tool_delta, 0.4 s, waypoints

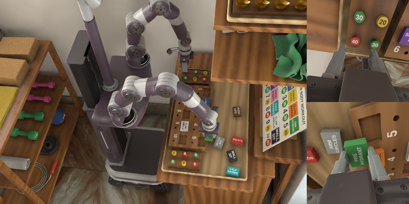R 123 1592 917, 4 98 17, -97 0 25, 39. L 27 1570 1364, -1 100 -1, -17 -1 -99, 47. Base. Camera 2443, -8 81 58, 99 10 0

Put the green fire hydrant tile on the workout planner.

R529534509497501491490 L500499500500500500500 B500500500
